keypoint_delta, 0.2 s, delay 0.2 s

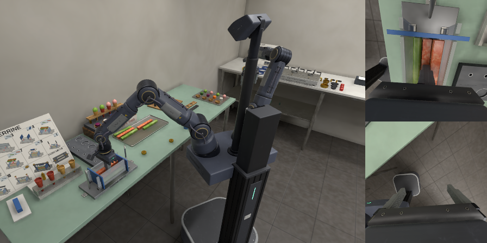R 501 573 1570, 0 100 0, 90 0 44, 110. L -369 835 902, 0 100 0, -82 0 57, 0. Base. Camera 888, 2 50 86, 100 -3 0

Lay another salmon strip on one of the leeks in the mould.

R500500500 L501499499496499502503500497 B500500500
